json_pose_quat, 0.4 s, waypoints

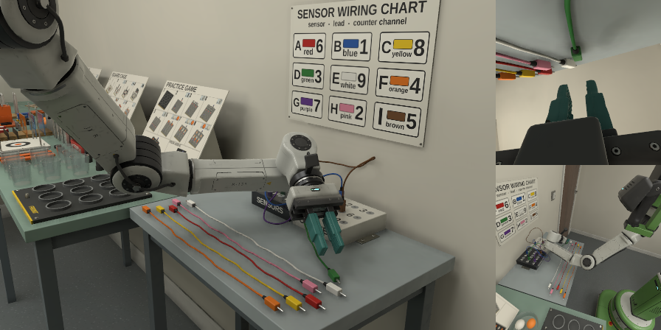R 784 -156 60, -26 -80 -55, 95 -31 0, 21. Base. Camera 289 -680 418, 50 82 -28, 85 -52 0
{"arm": {"position": [0.784, -0.156, 0.060], "rotation": [0.279, 0.710, 0.518, -0.386], "gripper": 0.021}, "base": [0.000, 0.000, 0.000]}

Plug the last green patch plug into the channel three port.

{"arm": {"position": [0.783, -0.158, 0.050], "rotation": [0.281, 0.708, 0.520, -0.387]}}
